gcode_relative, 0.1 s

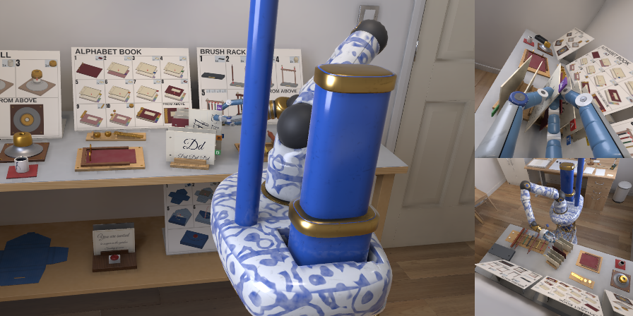R 488 105 944, 27 94 -21, 96 -28 0, 0, tips 0 -9 146, 5 3 146, -5 3 146. Base. Camera -970 426 1476, 88 -24 -41, -23 -97 6

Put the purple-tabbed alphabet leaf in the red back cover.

G91 G1 X-0.3 Y0.4 Z17.1 A0.0 B0.0 C0.0 S27.1
